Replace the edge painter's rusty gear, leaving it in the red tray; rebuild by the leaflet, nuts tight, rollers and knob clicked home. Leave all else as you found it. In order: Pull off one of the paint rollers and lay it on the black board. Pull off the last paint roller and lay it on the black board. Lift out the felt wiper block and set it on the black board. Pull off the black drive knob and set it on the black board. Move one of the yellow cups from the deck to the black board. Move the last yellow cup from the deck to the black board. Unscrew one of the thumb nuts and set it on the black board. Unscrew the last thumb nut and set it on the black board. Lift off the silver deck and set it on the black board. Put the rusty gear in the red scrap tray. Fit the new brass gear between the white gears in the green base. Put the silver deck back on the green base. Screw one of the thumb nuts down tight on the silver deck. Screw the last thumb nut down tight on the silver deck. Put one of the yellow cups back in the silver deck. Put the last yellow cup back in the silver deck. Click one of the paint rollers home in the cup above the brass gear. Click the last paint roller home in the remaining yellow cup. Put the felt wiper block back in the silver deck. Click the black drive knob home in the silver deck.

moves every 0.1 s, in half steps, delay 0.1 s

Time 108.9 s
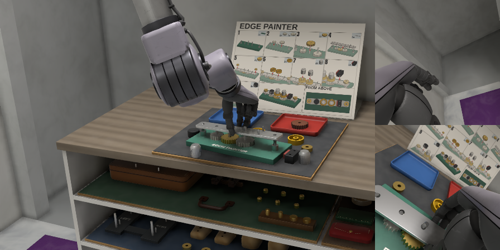C521 R526629587500600500558500582032t515524624i523571625m505571625r488543556l472540551e493563490 L322589672500600500489500401096t515512623i526395624m505394625r484394622l460398603e328556569

R500514500
R500510500
hold
hold
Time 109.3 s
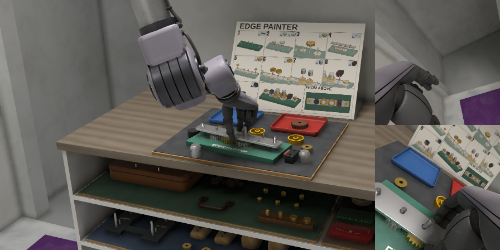C521 R526632588500600500558500581032t515523624i523570625m505571625r488543556l472540551e492564491 L322589672500600500489500401096t515512623i526395624m505394625r484394622l460398603e328556569

hold
R501498498
R501490498
R501480498
R500470500
